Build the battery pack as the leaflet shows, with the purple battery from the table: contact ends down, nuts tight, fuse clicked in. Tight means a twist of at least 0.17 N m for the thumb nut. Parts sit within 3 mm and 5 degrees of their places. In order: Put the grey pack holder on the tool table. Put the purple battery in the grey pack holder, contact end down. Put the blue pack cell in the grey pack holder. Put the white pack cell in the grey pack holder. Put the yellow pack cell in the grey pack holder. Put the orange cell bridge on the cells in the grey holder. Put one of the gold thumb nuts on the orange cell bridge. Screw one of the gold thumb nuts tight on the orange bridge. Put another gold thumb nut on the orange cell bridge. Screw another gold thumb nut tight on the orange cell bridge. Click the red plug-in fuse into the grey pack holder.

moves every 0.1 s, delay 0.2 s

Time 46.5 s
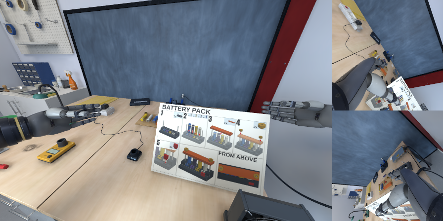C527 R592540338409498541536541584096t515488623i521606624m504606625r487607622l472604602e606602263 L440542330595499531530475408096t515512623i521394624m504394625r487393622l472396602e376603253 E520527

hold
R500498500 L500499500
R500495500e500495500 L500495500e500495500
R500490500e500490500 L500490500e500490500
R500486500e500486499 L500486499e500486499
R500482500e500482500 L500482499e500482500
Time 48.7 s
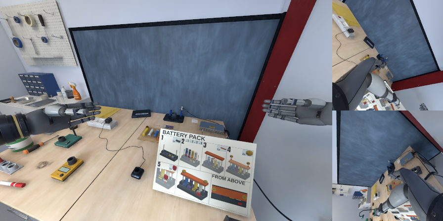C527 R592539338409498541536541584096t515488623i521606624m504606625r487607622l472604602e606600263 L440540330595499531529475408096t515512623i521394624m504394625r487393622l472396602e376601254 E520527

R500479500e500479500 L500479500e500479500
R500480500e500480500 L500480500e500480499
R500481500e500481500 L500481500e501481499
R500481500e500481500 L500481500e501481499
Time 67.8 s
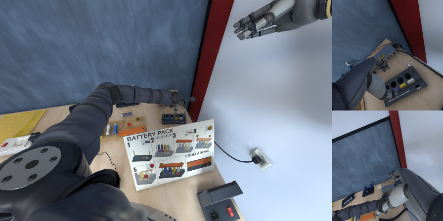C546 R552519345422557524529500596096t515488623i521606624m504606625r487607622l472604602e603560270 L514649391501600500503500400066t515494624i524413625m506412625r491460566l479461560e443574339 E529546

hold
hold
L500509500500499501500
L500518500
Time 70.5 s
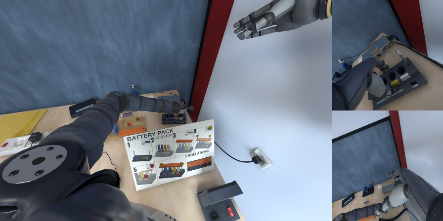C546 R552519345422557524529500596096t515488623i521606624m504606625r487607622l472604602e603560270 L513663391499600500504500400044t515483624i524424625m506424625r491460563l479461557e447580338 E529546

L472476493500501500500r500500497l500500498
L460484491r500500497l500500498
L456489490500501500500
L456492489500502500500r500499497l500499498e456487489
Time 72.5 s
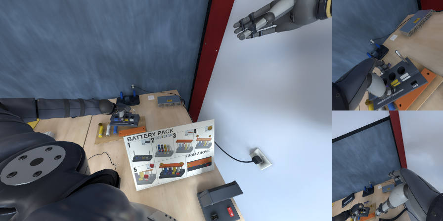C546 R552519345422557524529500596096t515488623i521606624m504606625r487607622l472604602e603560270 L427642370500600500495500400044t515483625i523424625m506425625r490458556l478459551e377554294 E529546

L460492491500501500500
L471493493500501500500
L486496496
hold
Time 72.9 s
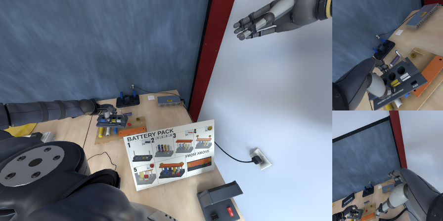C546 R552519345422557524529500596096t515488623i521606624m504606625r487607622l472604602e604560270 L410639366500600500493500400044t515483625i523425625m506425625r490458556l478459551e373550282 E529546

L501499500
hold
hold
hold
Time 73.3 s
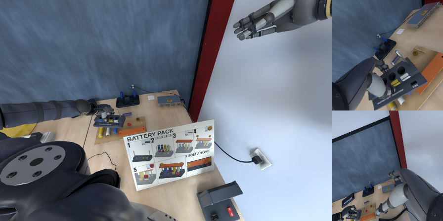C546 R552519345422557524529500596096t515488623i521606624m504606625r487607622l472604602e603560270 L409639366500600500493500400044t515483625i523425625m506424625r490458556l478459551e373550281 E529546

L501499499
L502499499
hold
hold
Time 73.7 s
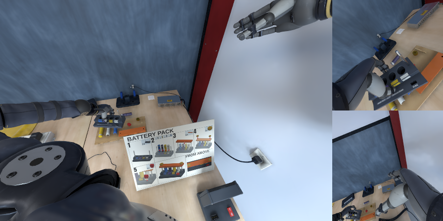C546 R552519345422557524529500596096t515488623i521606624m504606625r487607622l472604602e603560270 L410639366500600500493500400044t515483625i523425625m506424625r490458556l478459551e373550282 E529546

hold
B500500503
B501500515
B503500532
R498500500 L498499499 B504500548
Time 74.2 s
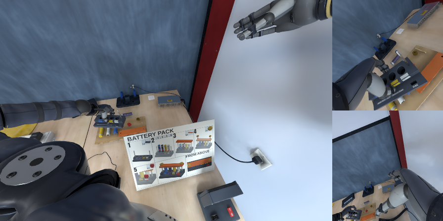C546 R552519345422557524529500596096t515488623i521606624m504606625r487607622l472604602e603560270 L410639366500600500493500400044t515483625i523424625m506424625r490458556l478459551e373550282 E529546

R497500501 L497499499 B504500560
B505500567
R498499499 B505500570
L500499499 B505500568
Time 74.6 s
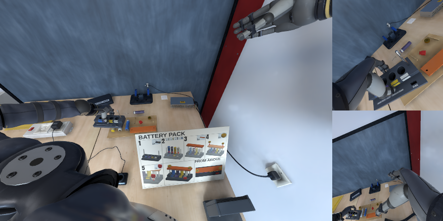C546 R552519345422557524529500596096t515488623i521606624m504606625r487607622l472604602e603560270 L409639365500600500493500400044t515483625i523424625m506424625r490458556l478459551e373549281 E529546

B504500562
B504500551
R502500498 B503500537
L502497500t501467490i499517497r500499500l500499500 B502500521
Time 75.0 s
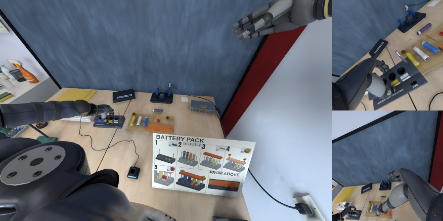C546 R551519346422558524529500596096t515488623i521606624m504606625r487607622l472604602e603560270 L409639365500600500493500400044t515483625i523425625m506424625r490458556l478459551e373549281 E529546

R504500498 L503497500
L504498500
hold
hold
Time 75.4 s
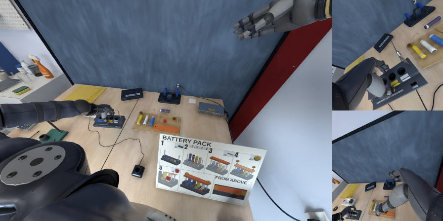C546 R552519345422557524529500596096t515488623i521606624m504606625r487607622l472604602e603560270 L410639366500600500493500400044t514483624i524425626m506424626r490457556l478458551e373550282 E529546

hold
L500510501499500500500
L500521503497500500500
L500529505496500499500
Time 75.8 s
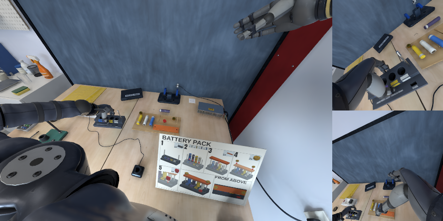C546 R552519345422557524529500596096t515488623i521606624m504606625r487607622l472604602e604560270 L410641366500600500493500400044t514483624i524425626m506424626r490457556l478458551e374550283 E529546

L500532505497500499500t504467490
L500531503498501499500
L500528502498501500500
L500524501
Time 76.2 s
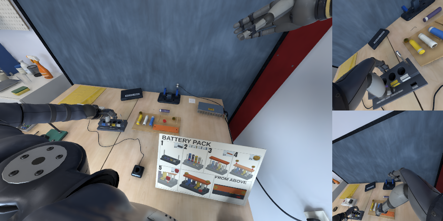C546 R552520345422557524529500596096t515488623i521606624m504606625r487607622l472604602e603560270 L410655368501600495493495400044t514483624i524425626m506424626r490457556l478458551e377554292 E529546

L501520500
L501511499
hold
hold
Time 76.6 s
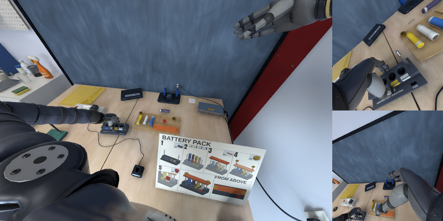C546 R552519345422557524529500596096t515488623i521606624m504606625r487607622l472604602e603560270 L410664368501600494492494400044t515484624i524425626m506425625r490457556l478458551e380557298 E529546

L500500499
hold
hold
Lt502474494i499513497m500513496
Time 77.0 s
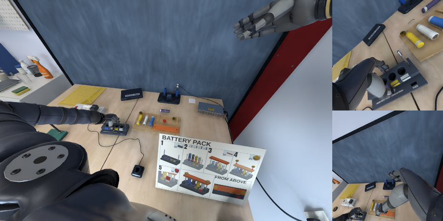C546 R552519345422557524529500596096t515488623i521606624m504606625r487607622l472604602e603560270 L410664368501600494492494400044t515484624i524425626m506425625r490457556l478458551e380557298 E529546

Lt501491499i500504499m500505499
Lt500501500i500499500m500499500
Lt500502500i500498500m500498500
Lt500502500i500497500m500497500
L500500500t500503500i500496500m500496500
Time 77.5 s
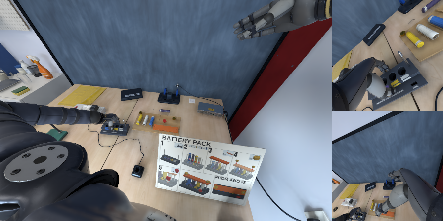C546 R552519345422557524529500596096t515488623i521606624m504606625r487607622l472604602e603560270 L410664368501600494492494400048t515487624i524423626m506423626r490457556l478458551e380557298 E529546

Lt500510500i500490500m500489500r500502503l501502503
Lt500508500m500492500r500501503l501503504
Lt500504500r500502506l500501503
Ll500500502
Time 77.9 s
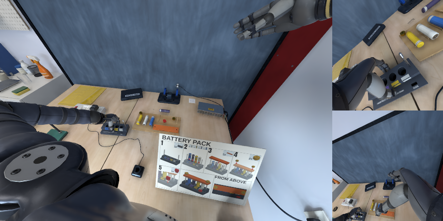C546 R552519345422557524529500596096t515488623i521606624m504606625r487607622l472604602e603560270 L410664368501600494492494400065t515494624i524414626m506414626r490458559l478460553e380557298 E529546

L500498500t500499500r500500502l500500502
L500488500r500500502
L500476500r500500502l500500502
L500470500r500500502
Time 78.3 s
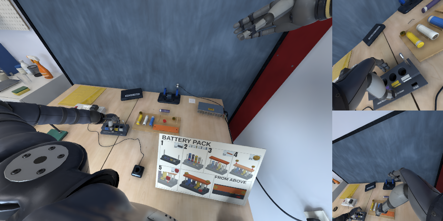C546 R552519345422557524529500596096t515488623i521606624m504606625r487607622l472604602e603560270 L410662368501600494492494400066t514494624i524413626m507413626r490459563l478460556e379556297 E529546

L500471500r500500502l501500502
L500482500
hold
Ll500500501
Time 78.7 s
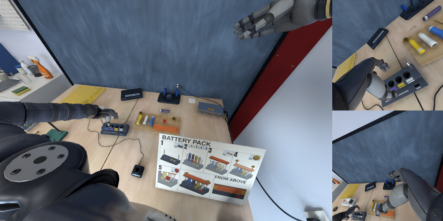C546 R552519345422557524529500596096t515488623i521606624m504606625r487607622l472604602e603560271 L409651369501600494492494400066t514494624i524413625m507413626r490459565l478460558e376553291 E529546

hold
Ll500501501
hold
hold
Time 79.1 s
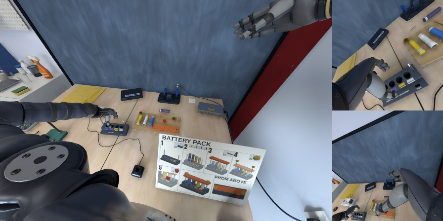C546 R552519345422557524529500596096t515488623i521606624m504606625r487607622l472604602e603560270 L410651368501600494492494400066t514494624i524413626m507413626r490459566l478461559e376553291 E529546

L499500501
hold
L500499500
hold
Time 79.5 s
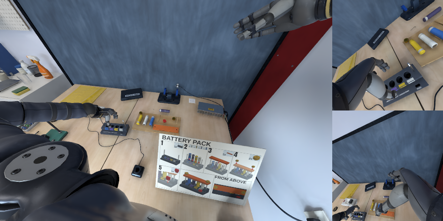C546 R552519345422557524529500596096t515488623i521606624m504606625r487607622l472604602e603560270 L409651369501600494492494400066t514494624i524413626m507413626r490459566l478461560e376553291 E529546

hold
Li499499500
Lt500504501i497494501m499512496
Lt501511500i495488500m498531482
L500500500t501515499i494485498m499537464
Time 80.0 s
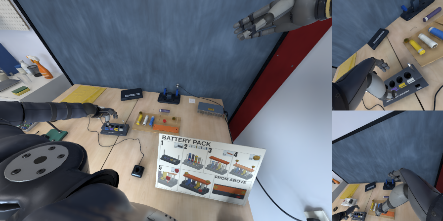C546 R552519345422557524529500596096t515488623i521606624m504606625r487607622l472604602e603560270 L409651369501600494492494400067t514495625i523410626m506416625r490459566l478461560e376553291 E529546

Lt500513498i494489497m501527461
Li496494498m501512473
Lt500503499
Lm500502493
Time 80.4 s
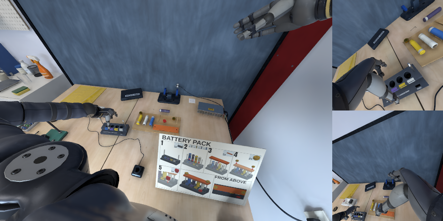C546 R552519345422557524529500596096t515488623i521606624m504606625r487607622l472604602e603560270 L409651369501600494492494400071t515511623i516395624m506455582r490459566l478461560e376553291 E529546

Lm500500495
hold
hold
hold
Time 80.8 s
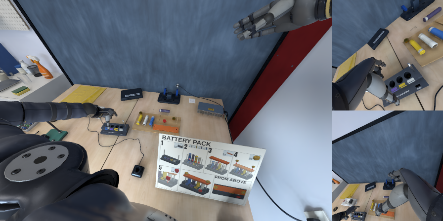C546 R552519345422557524529500596096t515488623i521606624m504606625r487607622l472604602e603560270 L409651369501600494492494400072t515512623i515394623m506456575r490459566l478461560e376553291 E529546

L508487503501500502500t500492502i500508502
L516474507501500504500t500483502i500518502
L523465511501501506500i500517501
L530462514501501508500t500489500i500512500
L538468517501502509500t500492499i500512500
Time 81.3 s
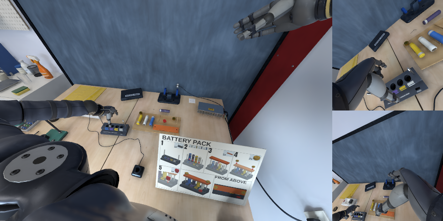C546 R552519345422557524529500596096t515488623i521606624m504606625r487607622l472604602e603560270 L414644371497600495492495400053t515500625i515408626m506456575r490459566l478461560e376552291 E529546

L544477521502502509500t500490499i500513500
L547485523502501509500t500489500i500511500
L549490524502501509500t500489500i500505500
L549494523502501509500t500498500i500504500e534510545
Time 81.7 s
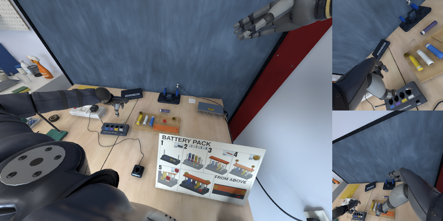C546 R552519345422557524529500596096t515488623i521606624m504606625r487607622l472604602e603560271 L430631379484599498490496401033t515488624i515423625m506456574r490459566l478461560e383557304 E529546

L550497523502501508500t501489498i501514497m500500498r500500498l501499498
L550498524502502508500t500497500i500501500m501500500r500500501l501500500
L550502523501502508500t501491499i501507499m500500499r500500499l500500499
L549504523502501508500t499502501i499494501m500500501r500500501l500500501
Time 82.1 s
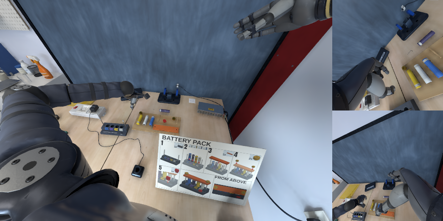C546 R552519345422557524529500596096t515488623i521606624m504606625r487607622l472604602e603560270 L451629389472596500489497401018t515478624i516434624m506456573r490459565l479461559e399561323 E529546

L549506523503501509500
L549510522503501509500e558508526
L548515522502502509500t500502500
L544522521502502508500
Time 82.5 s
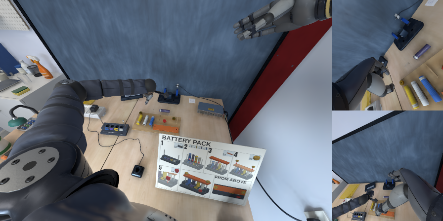C546 R552519345422557524529500596096t515488623i521606624m504606625r487607622l472604602e603560270 L472631400460592503488498401020t515478624i515429625m506456574r490459566l479461559e423565336 E529546

L539531518503501508500
L531538515503501508500
L523542512502501507500
L512539508502501505500
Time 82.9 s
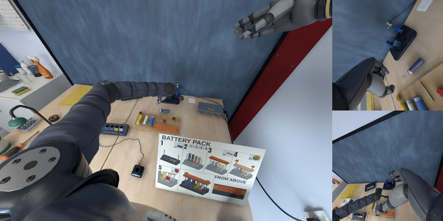C546 R552519345422557524529500596096t515488623i521606624m504606625r487607622l472604602e603560270 L489641408449586506487499401022t515479624i515428625m506456574r490459566l479461559e449574340 E529546

L503531504
L498518502
L498506501501501500500
hold
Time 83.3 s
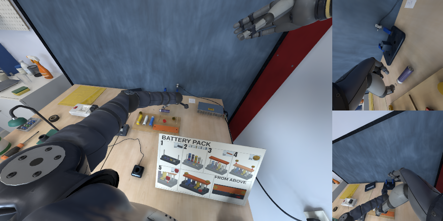C546 R552519345422557524529500596096t515488623i521606624m504606625r487607622l472604602e603560270 L494656412443582508486500401022t515479624i515428625m506456574r490459566l479461559e460582337 E529546

L499500500
hold
hold
L499500500
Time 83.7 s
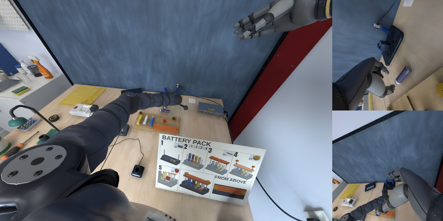C546 R552519345422557524529500596096t515488623i521606624m504606625r487607622l472604602e603560270 L493656412443582509485500401022t515479624i515428625m506456574r490459566l479461559e460582337 E529546

hold
hold
hold
L497509500e502501499
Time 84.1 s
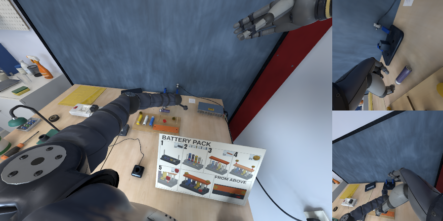C546 R552519345422557524529500596096t515488623i521606624m504606625r487607622l472604602e603560270 L493656412443582509485500401022t515479624i515428625m506456574r490459566l479461559e460582337 E529546

L493518500
L492521501
L493520501
L494517500
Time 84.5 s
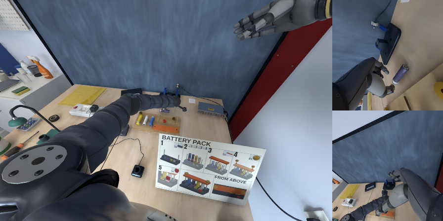C546 R552519345422557524529500596096t515488623i521606624m504606625r487607622l472604602e603560270 L491664412443582509485500401022t515479624i515428625m506456574r490459566l479461559e461584336 E529546

L495514500
L496508500
hold
hold
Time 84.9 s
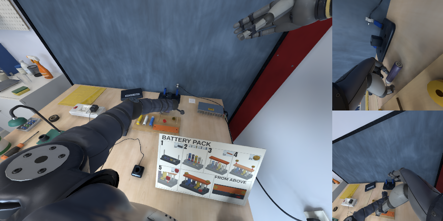C546 R552519345422557524529500596096t515488623i521606624m504606625r487607622l472604602e603560270 L489669412443582509485500401022t515479624i515428625m506456574r490459566l479461559e462588335 E529546

hold
Lt500495500i500504500
hold
Lt500495500i500504500
Lt500496500i500504500
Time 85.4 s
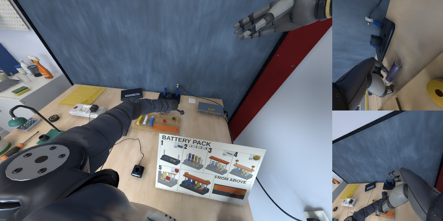C546 R552519345422557524529500596096t515488623i521606624m504606625r487607622l472604602e603560270 L489668412443582509485500401017t515475624i515431625m506456574r490459566l479461559e462588335 E529546

Lt500496500i500504500
L500500500t500496500i500504500
Lt500496500i500505500
Lt500500499i500501500
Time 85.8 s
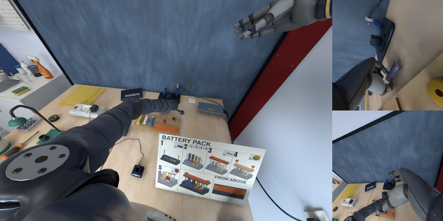C546 R552519345422557524529500596096t515488623i521606624m504606625r487607622l472604602e603560270 L489668412443582509485500401010t515471624i515435625m506456574r490459566l479461559e462588335 E529546

L500500500t500499499i500502499m500500499r500500499l500500499
Lm500500498
Lt500497500i500503500r500500498l500500498
Li500502500
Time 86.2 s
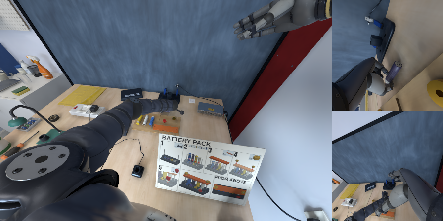C546 R552519345422557524529500596096t515488623i521606624m504606625r487607622l472604602e603560270 L489669412443582509485500401010t515471624i515436625m506456573r490459565l478461559e462588335 E529546

L501494500m500500499
L503483499
L506475499500500501500
L510473499500500502500
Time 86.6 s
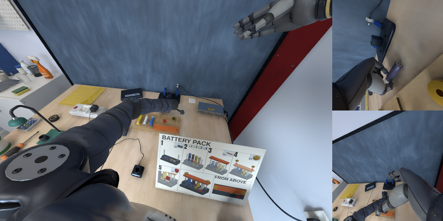C546 R552519345422557524529500596096t515488623i521606624m504606625r487607622l472604602e603560270 L490664412443582509485501401010t515471624i515436626m506456572r490459564l478461557e461586335 E529546

L514475498500500503500
L519478497500500503500
L519479497500500503500e515489502
L516477497e512487504
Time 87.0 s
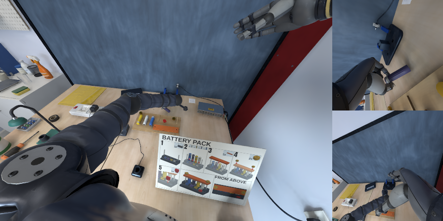C546 R552519345422557524529500596096t515488623i521606624m504606625r487607622l472604602e603560270 L495655411440580509485500401010t515471624i515436626m506456572r490459564l478461557e462581337 E529546

L511475498500500502500
L508474498
L505479499
L501490500
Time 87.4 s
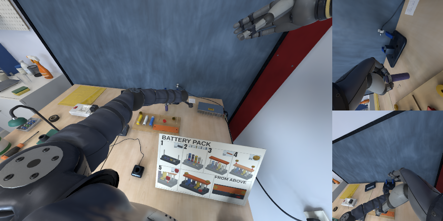C546 R552519345422557524529500596096t515488623i521606624m504606625r487607622l472604602e603560270 L501644411438578509485500401010t515471624i515436626m506456572r490459564l478461557e465576338 E529546

hold
hold
hold
L489491495500499501500t501493498i501506498m500500499r500500499
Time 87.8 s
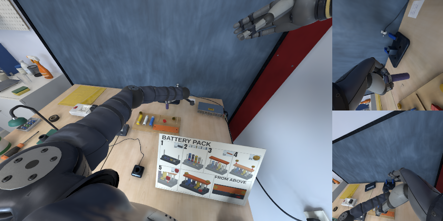C546 R552519345422557524529500596096t515488623i521606624m504606625r487607622l472604602e603560270 L501642411438578509485500401010t515471624i515436626m506456572r490459564l478461557e464575339 E529546

L476481489499499501500t501489497i501511497m500500497r500500497l501499498
L463477485498499501500t501488497i502511497
L455479482498499501500m500500497r500500497l501499498
L450484480497499502500m500500497r500500497l500500498e448484499
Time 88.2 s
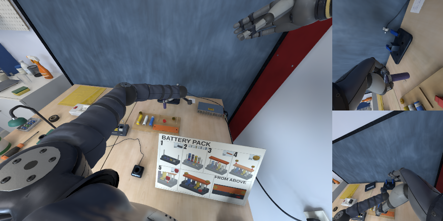C546 R552520345422557524529500596096t515488623i521606624m504606625r487607622l472604602e603560270 L492636407437577508486498401008t515470624i515437625m506456569r490459561l479460556e452570341 E529546

L449488479497499502500i501511497m500500497l500500498e447484494
L449492478497498502500m500500497r500499497l500500498
L448494478
L447495478498499501500m500500497l500499498
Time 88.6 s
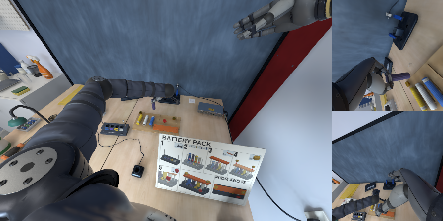C546 R552519345422557524529500596096t515488623i521606624m504606625r487607622l472604602e603560270 L470630398435576504487495401008t515469624i515437625m506456566r490459558l479460553e429565338 E529546

L447496478498499501500
L448497478498499502500m500499498r500499499
L449498478497499502500
L449499479497499501500
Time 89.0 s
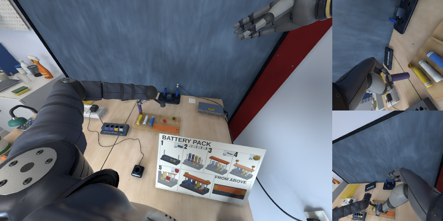C546 R552519345422557524529500596096t515488623i521606624m504606625r487607622l472604602e603560270 L445629387434575502488492401008t515469624i515437625m507455562r490458557l478459551e409562329 E529546

L449500479498499501500
L449502479498499502500
L450506479497499502500t500491497i501509497r499499499
L453514480497499501500t500494499i501506499m500500501r499499500
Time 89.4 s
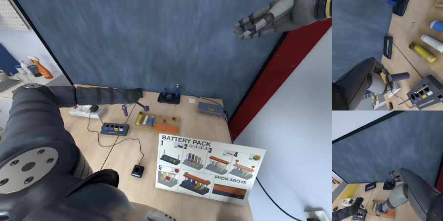C546 R552519345422557524529500596096t515488623i521606624m504606625r487607622l472604602e603560270 L426629379433574499490489401008t515469624i515437625m507455562r490458556l478459551e392560315 E529546

L458521483498498501500t500495499i501505499m500501502r500500501l500500501
L471525488498499501500t500495499m500501503r500501502
L484525493r500501502l501501502
L494516497m500500502
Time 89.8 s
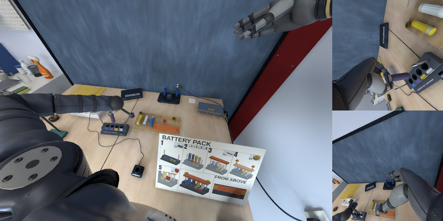C546 R552519345422557524529500596096t515488623i521606624m504606625r487607622l472604602e603560271 L408637372432573495491485401009t515470624i515436626m507456564r490458557l478459552e384558306 E529546

Lr500500501
L500500500
Lm500500501
hold
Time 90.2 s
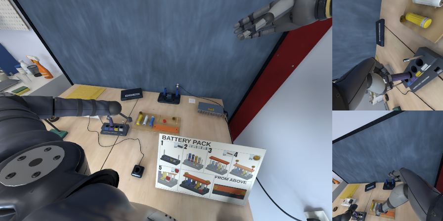C546 R552519345422557524529500596096t515488623i521606624m504606625r487607622l472604602e603560270 L407641371431573495491485402009t515470624i515436626m507456566r490458559l479460553e384559306 E529546

L499501500501500500500
L498503499
L498504498501500500500
L499504499
